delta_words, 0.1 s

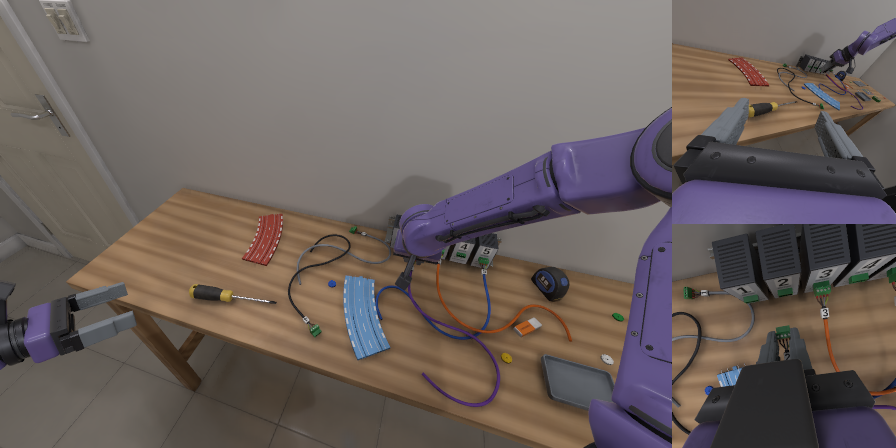R 191 539 478, 15 87 47, 95 -1 -30, 19. L -397 474 303, 76 22 61, 64 -19 -74, 94. Base. Camera 1416, 0 67 74, 100 0 0

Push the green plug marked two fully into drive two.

R right 10 down 12 away 16 cw 1 close 19 L right 0 B500500500
